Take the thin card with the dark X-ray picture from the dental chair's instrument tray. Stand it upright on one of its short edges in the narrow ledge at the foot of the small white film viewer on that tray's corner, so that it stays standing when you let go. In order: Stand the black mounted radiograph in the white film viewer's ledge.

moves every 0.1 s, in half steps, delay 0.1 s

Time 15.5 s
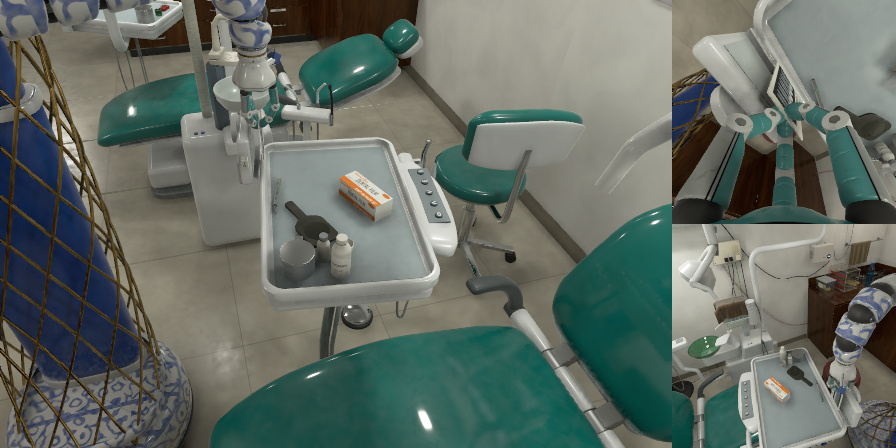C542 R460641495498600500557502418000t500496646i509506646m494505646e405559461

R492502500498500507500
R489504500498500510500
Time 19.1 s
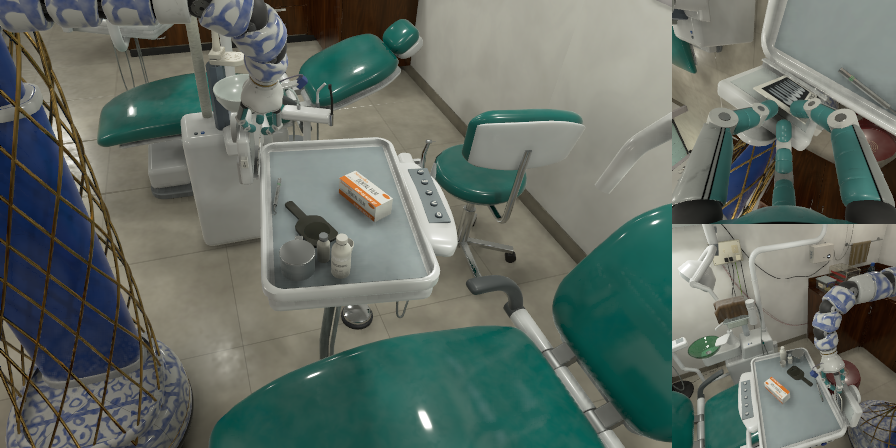C542 R461643493481591538493537407016t500484646i514508647m486508647e413560450

R479496498502532523500
R479496498499528520500
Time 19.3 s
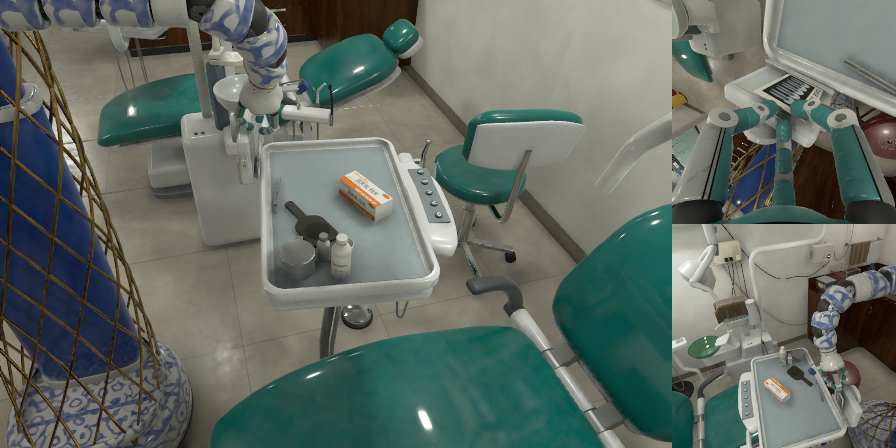C542 R460642493479588542480538410016t500484646i514508647m486508647e413559448

R482494498499524517500
R484494498500520514500
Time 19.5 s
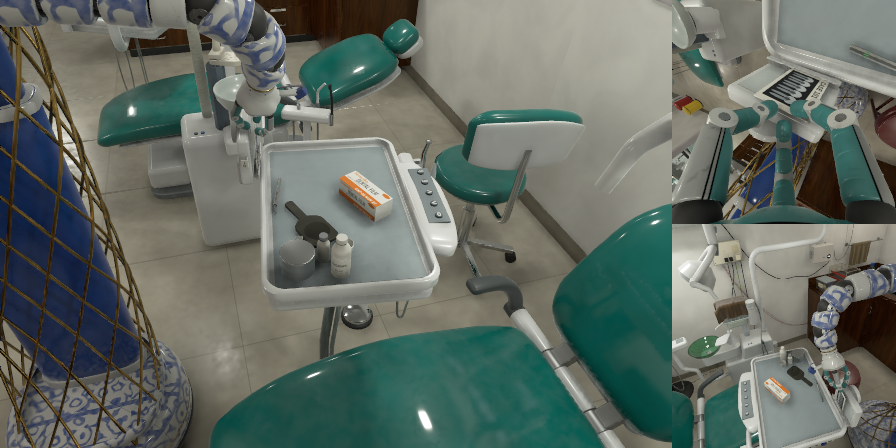C542 R458642493477587544470536412016t500484646i514508647m486508647e414557447

R489496500500514508500
R494494500
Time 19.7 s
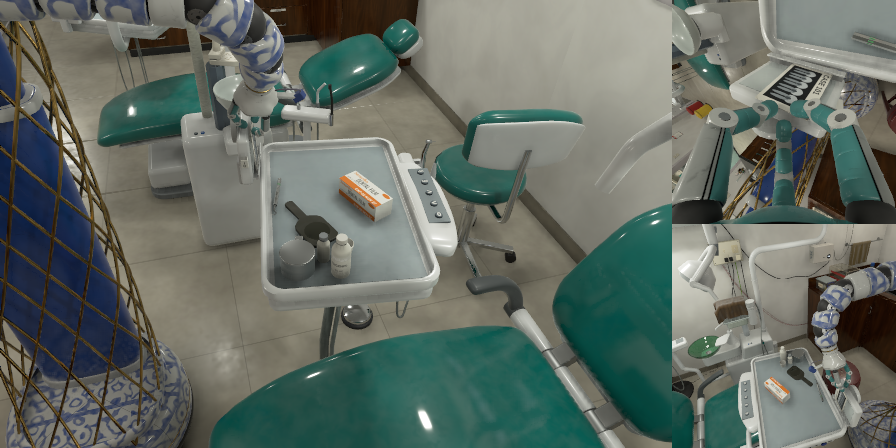C542 R457642493476586545462535414016t500484646i514508647m486508647e414556446

R500482500
R501468499
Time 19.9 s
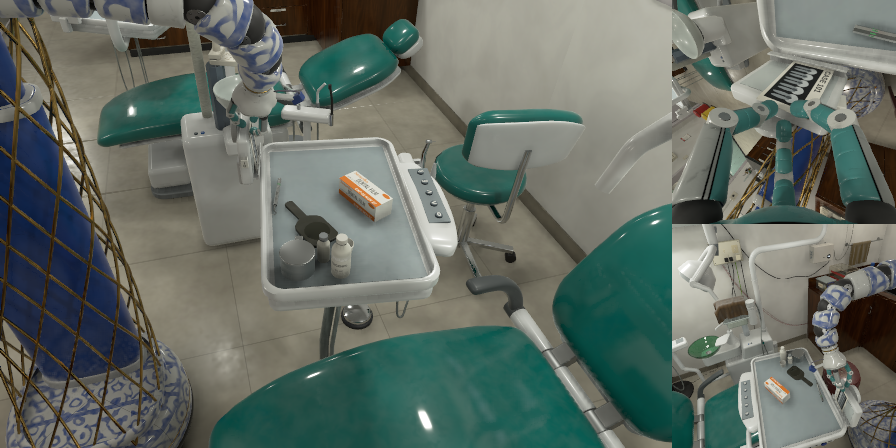C542 R456642493476586546459534415016t500484646i514508647m486508647e414555446

R501458499
R501456499
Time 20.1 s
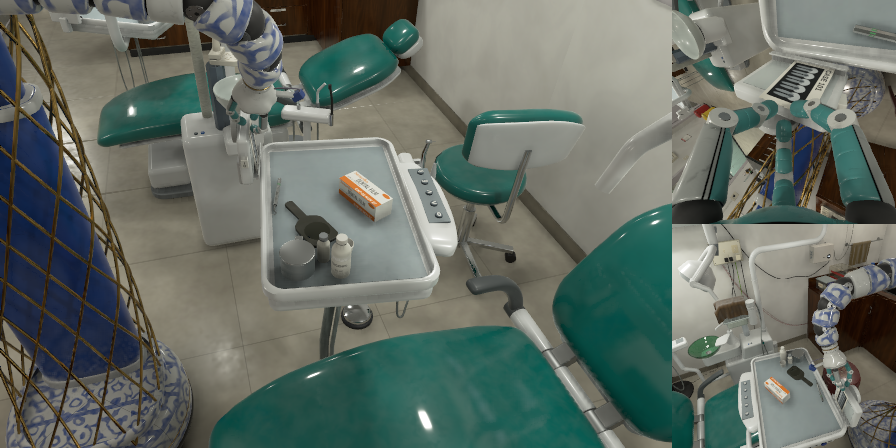C542 R457639493476586546459534415016t500484646i514508647m486508647e414553446

R500468500
R500482500
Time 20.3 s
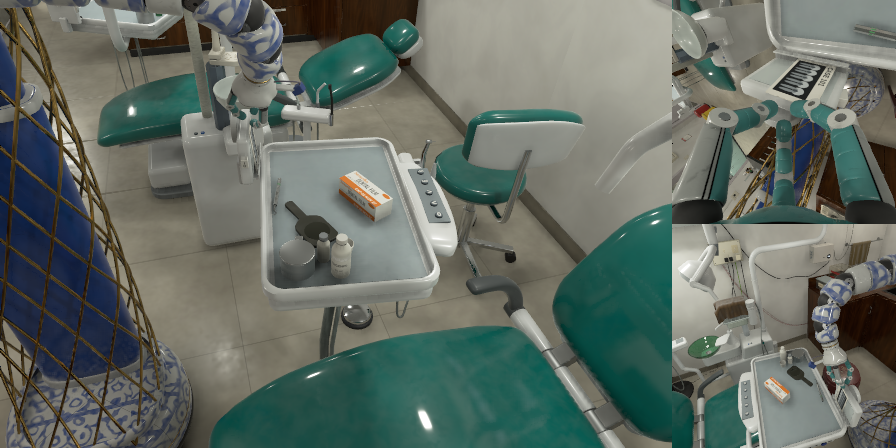C542 R457636493477586546459534415016t500484646i514508647m486508647e414550445

hold
hold
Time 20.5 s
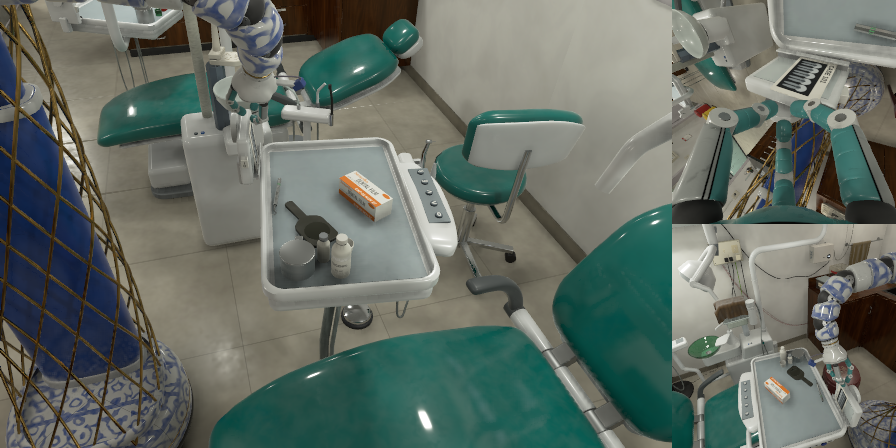C542 R457634493476586546459534415016t500484646i514508647m486508647e414549445

hold
Re496512507
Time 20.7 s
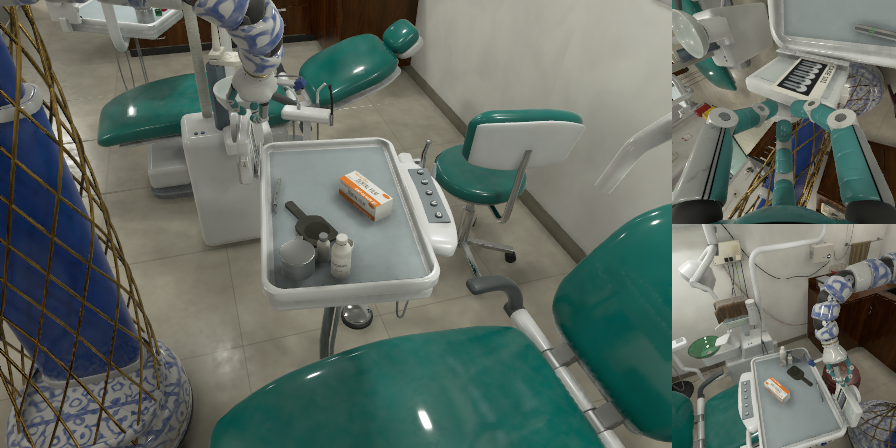C542 R457634493476586546459534415016t500484646i514508647m486508647e414549445

hold
Re493520510
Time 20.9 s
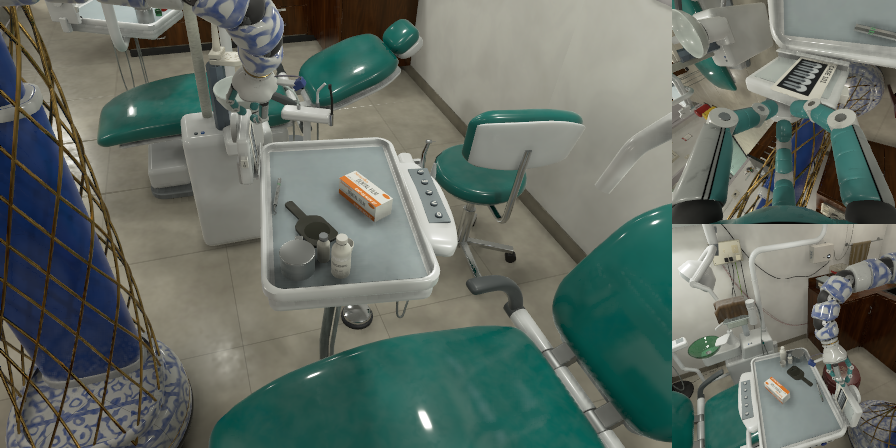C542 R457634493476586546459534415016t500484646i514508647m486508647e414549446

Re493524510
Re490536512
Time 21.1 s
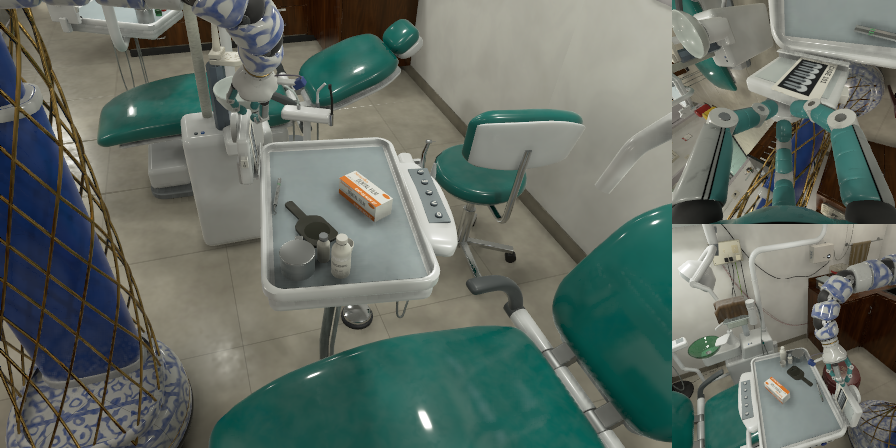C542 R457633493477586546459534415016t500484646i514508647m486508647e413551446

Re488538511
Re490538507
